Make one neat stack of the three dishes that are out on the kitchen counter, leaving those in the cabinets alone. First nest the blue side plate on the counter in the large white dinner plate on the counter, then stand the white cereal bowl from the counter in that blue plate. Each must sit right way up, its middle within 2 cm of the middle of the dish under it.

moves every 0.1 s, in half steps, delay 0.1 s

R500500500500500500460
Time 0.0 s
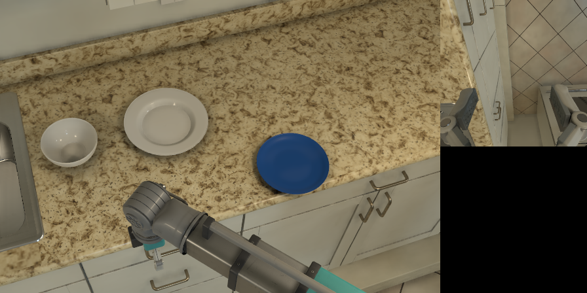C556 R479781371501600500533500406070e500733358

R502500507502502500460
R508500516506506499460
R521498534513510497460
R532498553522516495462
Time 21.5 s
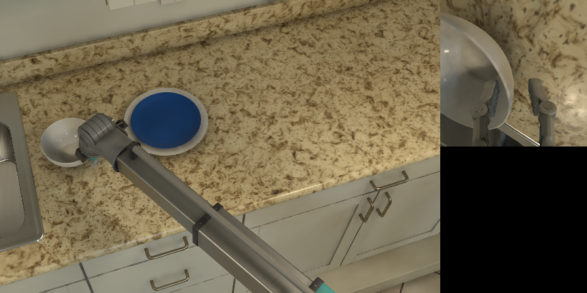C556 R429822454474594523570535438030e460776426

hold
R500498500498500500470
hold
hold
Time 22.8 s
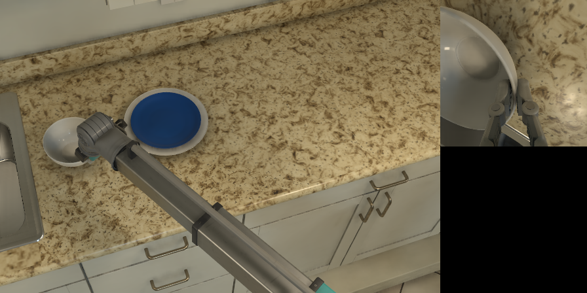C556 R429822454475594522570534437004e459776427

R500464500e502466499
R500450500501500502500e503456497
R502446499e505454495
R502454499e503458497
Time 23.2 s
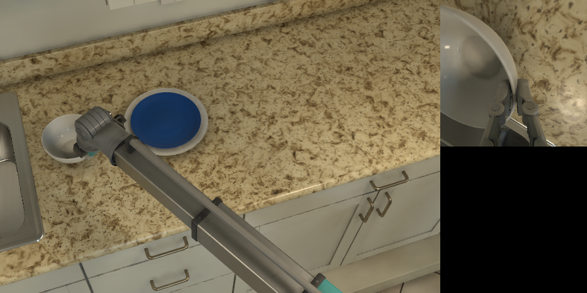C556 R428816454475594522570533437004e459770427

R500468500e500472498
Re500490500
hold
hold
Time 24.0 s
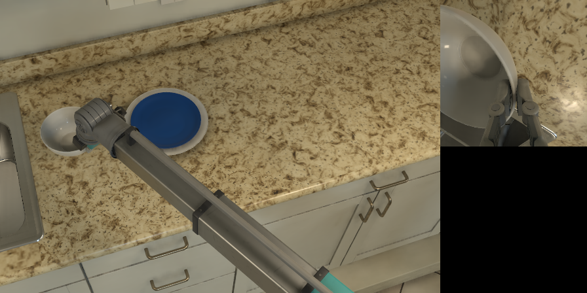C556 R430810454475594522570534437004e460763427

R575498530502506500500
R588498536502508500500
R590498536502508500500
R590498536502508500500
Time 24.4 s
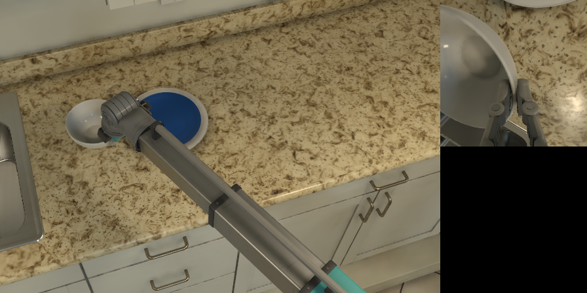C556 R446809461476594524567534434004e473763431

R590500536502506500500
R590500536501506502500
R592498537501508502500
R590498536502508500500
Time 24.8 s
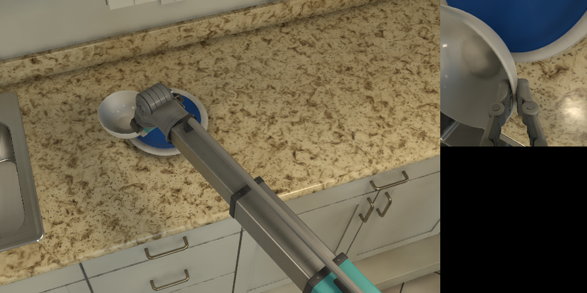C556 R466810469476594525563534431004e491764437

R585498533502506500500
R572498528502506500500
R558498522502506500500
R539498516
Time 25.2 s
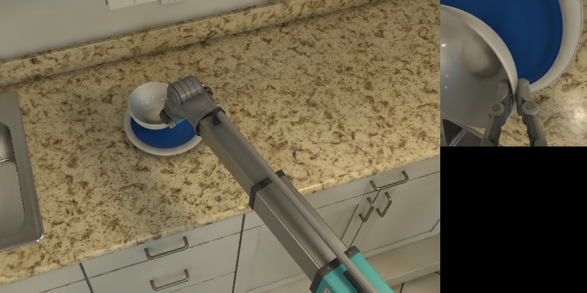C556 R483810476478594526560534428004e506764442

R524498510
hold
hold
R500498498
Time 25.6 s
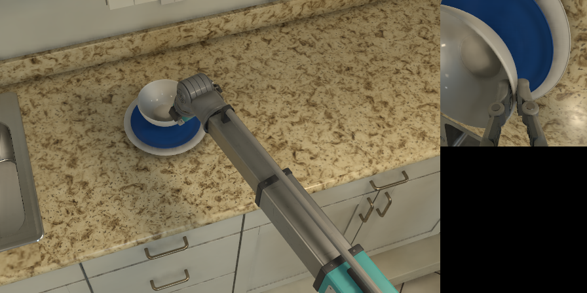C556 R487810477478594527559534427004e511764444

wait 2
R500498500
R500502500
R500516500e500518500
R500532500e500534500
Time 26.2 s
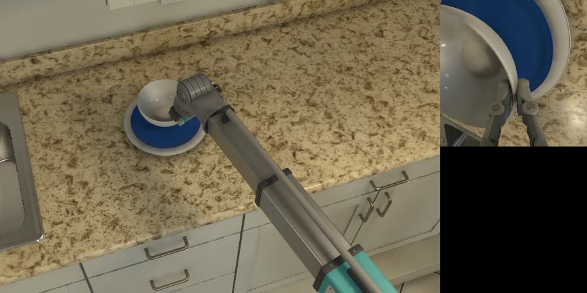C556 R487810477478594527559534427004e511764444

R500540500e500542500
R500534498e500536498
R500520498e500522500
hold
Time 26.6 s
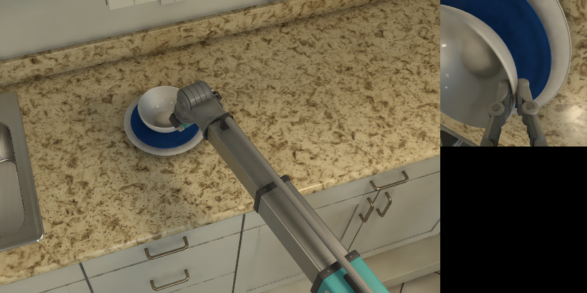C556 R487817477478594527559534427004e511771444

hold
R500500500502500500500
hold
hold
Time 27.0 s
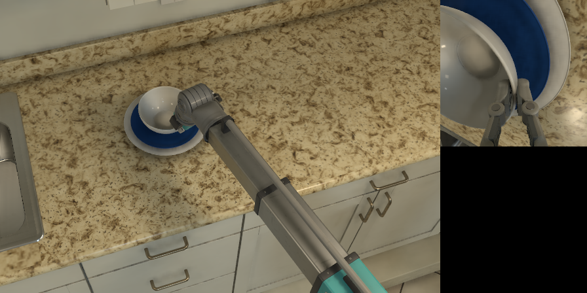C556 R487818477478593528559536428004e512772443

hold
R500500500
R500498500
hold
hold
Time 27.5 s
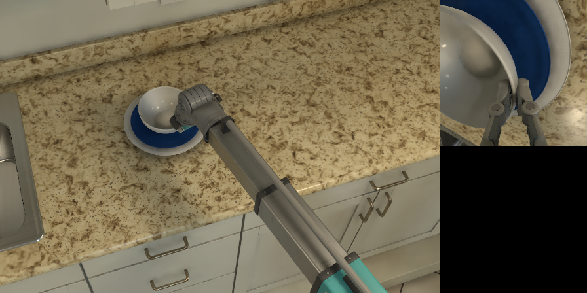C556 R487818477478593528559536428004e512772443

hold
R500498500
hold
hold
hold
R500500500500500500524
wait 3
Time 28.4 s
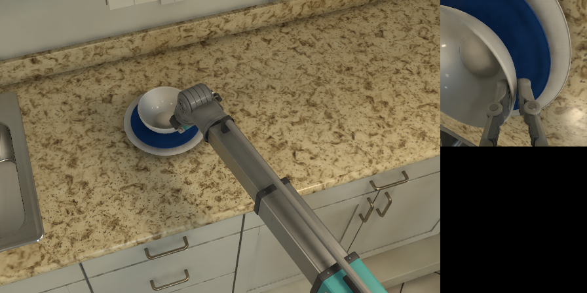C556 R487818477478593528559536428010e512772444

hold
hold
hold
R500498500501500502500
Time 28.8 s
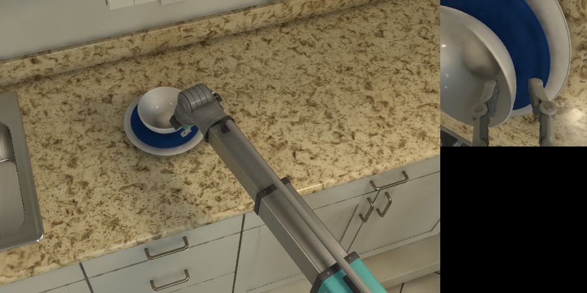C556 R487818477478593528559536428030e512772443

R500494500507500506500
R503486497514500512500
R506478493522500518500
R511470488525500523500
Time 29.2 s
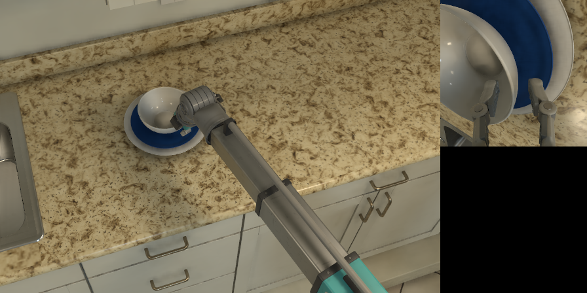C556 R487817477473591533557542430030e514772441

R514466483527500523500
R520462476529502524500
R524458471529502524500
R529454464529500524500
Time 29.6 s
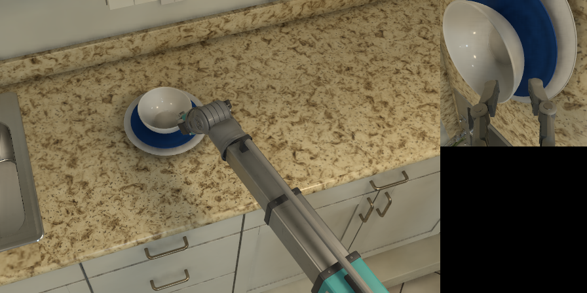C556 R490810474460577550548564440030e523772429

R532452460529500524540
R535456459526500521500
R532460460522500518500
R524472471516500512500
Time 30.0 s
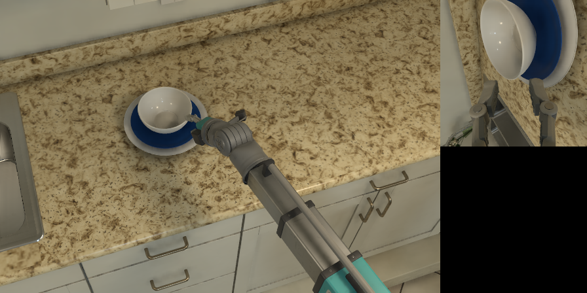C556 R497800465449557564536582455034e535772414

R515482481508500508500
hold
R500496498502500500500
hold
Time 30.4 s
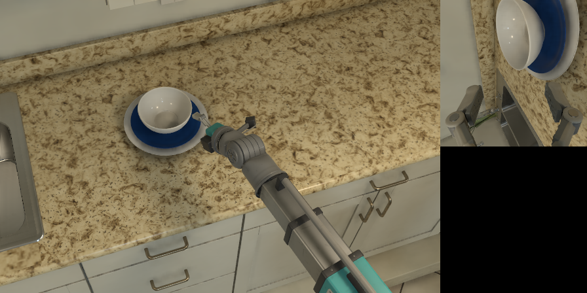C556 R501796461445549568530587462065e541772407

hold
R500500500
hold
hold
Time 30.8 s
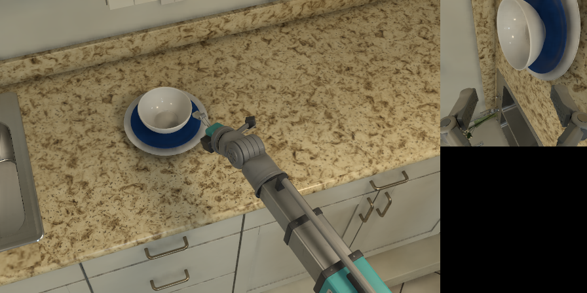C556 R501796461445549568531587462070e540772407

hold
hold
hold
hold
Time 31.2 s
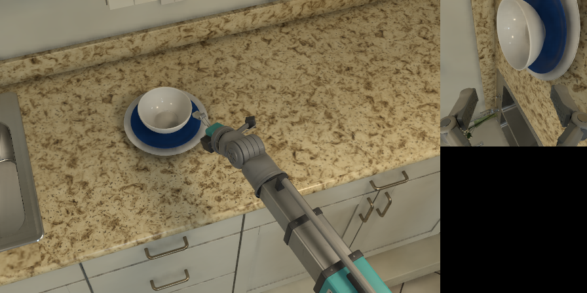C556 R501796461445549568531587462070e540772407

hold
hold
hold
hold
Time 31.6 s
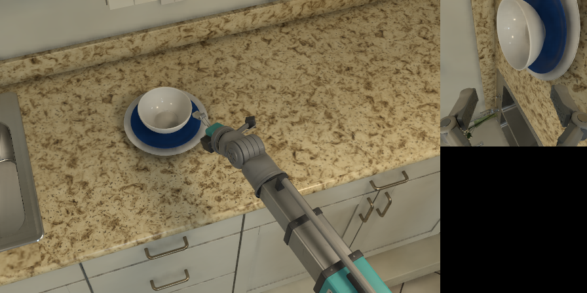C556 R501796461445549568531587462070e540772407

done
